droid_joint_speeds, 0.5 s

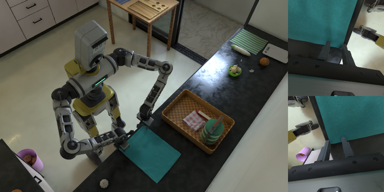R joints 86 32 -115 108 78 -66 -11, 378 -112 28, 0 0 -100, 100 1 0, 32. L joints 84 33 -113 109 76 -67 -9, 376 112 27, 1 0 -100, -100 -2 -1, 32. Torso joints 482. Base. Camera 841 -439 1386, -38 44 -81, 73 68 2

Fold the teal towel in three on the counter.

[-0.06, -0.03, -0.02, -0.07, -0.02, 0.03, -0.02, 0.71, -0.06, -0.02, -0.02, -0.05, -0.05, 0.04, -0.01, 0.71, -0.001, 0.000, 0.000, 0.000]
